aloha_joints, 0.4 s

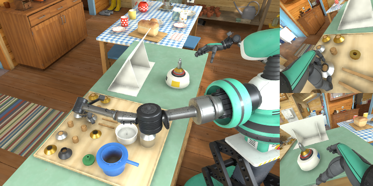R joints 67 37 -39 84 -84 63 -161, 612 -72 139, -28 71 -65, 92 39 4, 96, tips 15 -12 123, 21 106 124, 4 106 125, -13 107 122, -28 104 102. L joints 59 86 -55 46 128 -61 -44, 447 702 16, 0 -21 -98, -100 -8 2, 35, tips 15 -12 112, 15 -82 113, 6 -43 73, -10 -41 66, -22 -39 60. Torso joints 166. Base. Camera -423 748 858, 73 -27 -63, -35 -94 0
[1.024, 1.499, -0.969, 0.797, 2.239, -1.057, -0.770, 0.37, 0.015, -0.012, 0.112, 0.015, -0.082, 0.113, 0.006, -0.043, 0.073, -0.010, -0.041, 0.066, -0.022, -0.039, 0.060, 1.172, 0.653, -0.688, 1.466, -1.472, 1.100, -2.809, 1.00, 0.015, -0.012, 0.123, 0.021, 0.106, 0.124, 0.004, 0.106, 0.125, -0.013, 0.107, 0.122, -0.028, 0.104, 0.102, 0.166, 0.000, 0.000, 0.000]

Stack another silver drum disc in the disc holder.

[1.023, 1.490, -0.969, 0.786, 2.238, -1.057, -0.776, 0.35, 0.015, -0.012, 0.113, 0.016, -0.077, 0.108, 0.006, -0.043, 0.073, -0.010, -0.041, 0.066, -0.021, -0.039, 0.060, 1.173, 0.652, -0.689, 1.465, -1.473, 1.100, -2.808, 1.00, 0.015, -0.012, 0.123, 0.021, 0.106, 0.124, 0.004, 0.106, 0.125, -0.013, 0.107, 0.122, -0.028, 0.104, 0.102, 0.166, 0.000, 0.000, 0.000]
